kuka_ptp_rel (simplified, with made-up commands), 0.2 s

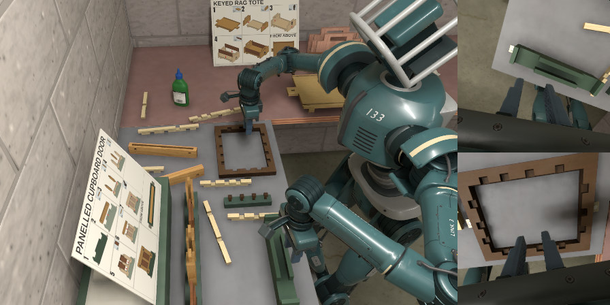R joints 20 65 -21 130 72 -105 50, 332 -309 957, 1 0 -100, -7 -100 0, 25. L joints 89 62 -78 118 -86 100 -124, 394 261 1061, 0 0 -100, 0 -100 0, 32. Torso joints 440. Base. Camera 670 714 1871, -18 -70 -69, -97 25 1

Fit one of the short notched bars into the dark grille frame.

R: PTP_REL {A1 9.99, A2 -9.79, A3 -9.42, A4 -5.81, A5 -5.03, A6 -3.60, A7 4.03}
L: PTP_REL {A1 0.10, A2 0.03, A3 0.06, A4 0.17, A5 0.09, A6 0.09, A7 0.15}
